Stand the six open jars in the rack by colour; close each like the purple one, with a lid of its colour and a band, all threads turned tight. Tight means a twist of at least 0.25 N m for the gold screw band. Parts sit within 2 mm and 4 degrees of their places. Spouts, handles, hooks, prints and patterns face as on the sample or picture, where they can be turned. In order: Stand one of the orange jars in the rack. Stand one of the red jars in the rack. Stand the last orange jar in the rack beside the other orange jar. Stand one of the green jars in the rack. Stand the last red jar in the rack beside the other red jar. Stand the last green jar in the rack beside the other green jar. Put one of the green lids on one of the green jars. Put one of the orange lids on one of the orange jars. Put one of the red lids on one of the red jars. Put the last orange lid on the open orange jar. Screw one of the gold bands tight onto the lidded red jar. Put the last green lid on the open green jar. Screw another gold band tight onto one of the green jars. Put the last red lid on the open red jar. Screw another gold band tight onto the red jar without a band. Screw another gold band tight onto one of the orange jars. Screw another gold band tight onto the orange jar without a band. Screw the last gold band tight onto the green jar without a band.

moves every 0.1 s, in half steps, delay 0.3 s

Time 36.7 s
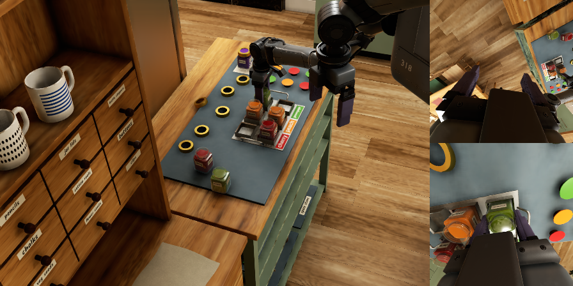C542 R521819662501600500542500591055e568734591 L548690479500600500457500590094e601588428

hold
R500486500
R500460500
R495434494
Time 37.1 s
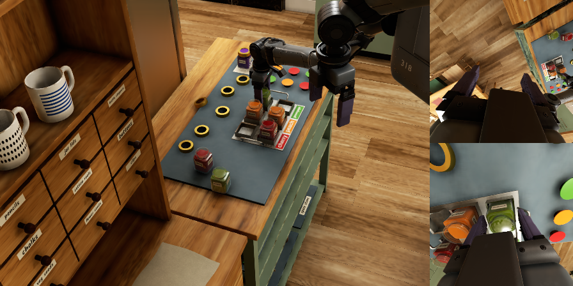C542 R521819662500600499542500591071e568734591 L548690479500600500457500590094e601588428

R488412484
R472420460
R450456429500502500500
R436490406500504500500
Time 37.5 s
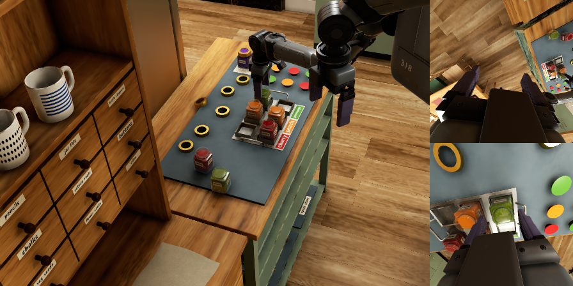C542 R520805660500600500542500591071e569737586 L548690479500600500457500590094e601588428

R432506400
R433508403498502499500
R431508402498504499500
R431510402
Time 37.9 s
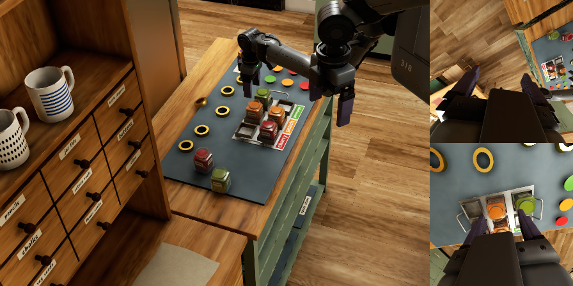C542 R507800642500600500543500590071e568740575 L548690479500600500457500590094e601588428

R433510403500502500500
R432510405499504502500
R432510405
R435510403500502500500
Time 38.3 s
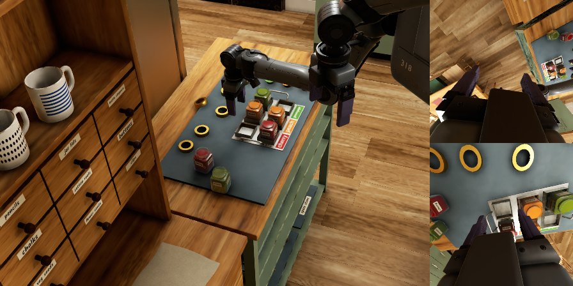C542 R492802620501600500545500589071e566741569 L548690479500600500457500590094e601588428

R433508403500502500500
R432508405499502502500
R434508407499504502500
R446510421
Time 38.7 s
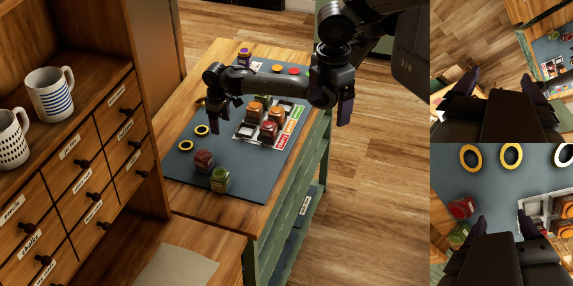C542 R477804599500600500547500588071e560740564 L548690479500600500457500590094e601588428

R462512447
R479512471
R493506489
hold
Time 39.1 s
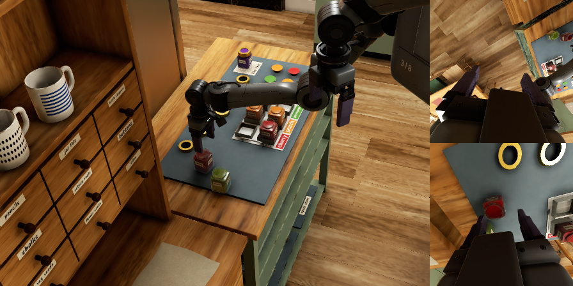C542 R465807582500600500549500587071e551737559 L548690479500600500457500590094e601588428

hold
hold
R500528500500502500500
R500556500
R500558500500502500500
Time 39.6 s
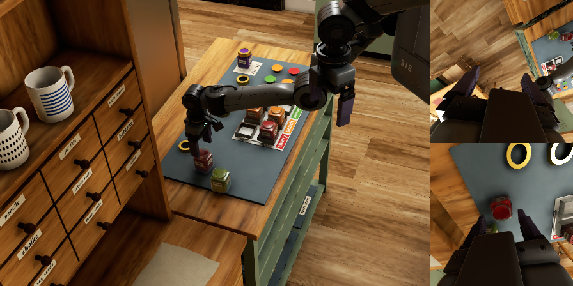C542 R464807580499600500549500587071e551737559 L548690479500600500457500590094e601588428

R499544502500502500500
R499524502
hold
hold
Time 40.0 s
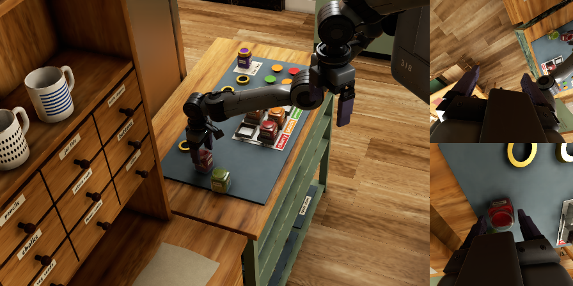C542 R464818580500600500550500586071e547735559 L548690479500600500457500590094e601588428

R501500498500500500474
hold
hold
hold
hold
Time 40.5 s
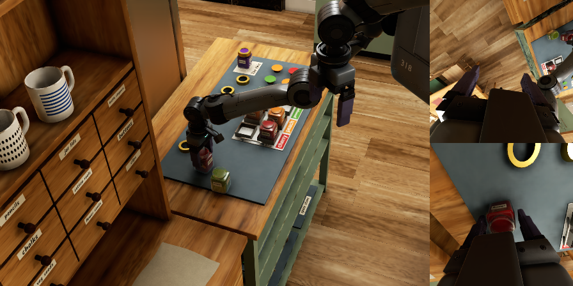C542 R464820580500600500550500586070e546734559 L548690479500600500457500590094e601588428

hold
R501498502
R509484511
R522468525500498500500
R543464550500496500500
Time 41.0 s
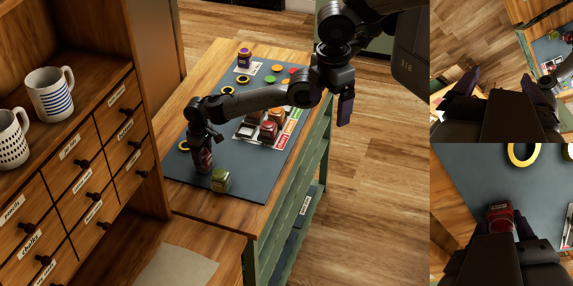C542 R464820580500600500550500586055e547734559 L548690479500600500457500590094e601588428

R568466574500494500500
R581468587500494500500
R581470587501494498500
R579470586501494498500
